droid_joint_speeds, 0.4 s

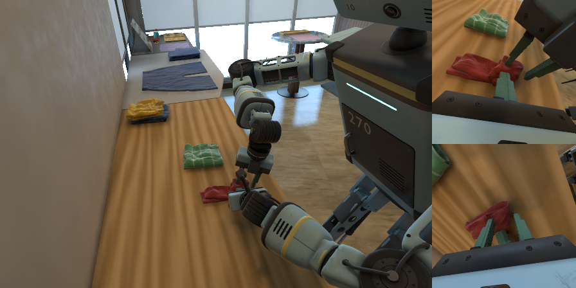R joints 101 35 -102 122 58 -85 24, 415 -140 842, 23 -10 -97, -89 37 -25, 42. L joints 81 21 -88 89 -78 28 -50, 447 -110 833, -3 -87 -50, -100 4 -1, 0. Torso joints 439. Base. Camera 652 506 1445, -18 -82 -55, -97 24 -4

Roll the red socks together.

[-0.05, -0.03, -0.09, -0.06, -0.08, 0.08, 0.02, 0.61, -0.01, 0.00, 0.00, -0.01, 0.01, 0.00, -0.01, 0.97, 0.002, 0.000, 0.000, 0.000]
